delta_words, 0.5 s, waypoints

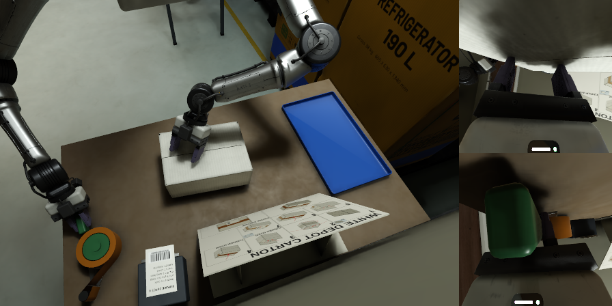R -429 781 190, 32 76 -56, 87 0 49, 22. L -120 670 380, -31 78 -54, 87 1 -50, 67. Base. Camera 808, 2 87 49, 100 -2 0

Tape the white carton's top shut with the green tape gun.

R right 5 up 54 away 5 tipaway 1 close 21 L down 8 away 1 tipright 1 close 1 B500500500
